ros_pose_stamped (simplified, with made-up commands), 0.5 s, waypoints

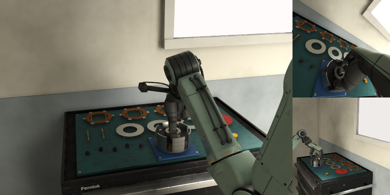R 546 1 64, 0 0 -100, 87 -50 0, 35, tips 19 18 149, 19 93 150, 8 53 88, -13 48 79. Base. Camera -142 362 476, 87 -34 -37, -37 -93 0
pose: {position: {x: 0.5464, y: 0.0012, z: 0.0640}, orientation: {x: -0.865, y: -0.502, z: 0.001, w: 0.000}}
gripper: {position: 0.0352}
thumb: {thumb_x: 0.0193, thumb_y: 0.0184, thumb_z: 0.1487}
index: {index_x: 0.0194, index_y: 0.0928, index_z: 0.1502}
middle: {middle_x: 0.0083, middle_y: 0.0525, middle_z: 0.0880}
ring: {ring_x: -0.0131, ring_y: 0.0481, ring_z: 0.0788}
base: {forward: 0.0000, left: 0.0000, turn_left: 0.000}

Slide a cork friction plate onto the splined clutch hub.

pose: {position: {x: 0.5533, y: 0.0018, z: 0.0902}, orientation: {x: -0.865, y: -0.502, z: 0.001, w: 0.000}}
gripper: {position: 0.0349}
thumb: {thumb_x: 0.0192, thumb_y: 0.0185, thumb_z: 0.1488}
index: {index_x: 0.0194, index_y: 0.0930, index_z: 0.1502}
middle: {middle_x: 0.0083, middle_y: 0.0527, middle_z: 0.0888}
ring: {ring_x: -0.0132, ring_y: 0.0479, ring_z: 0.0795}
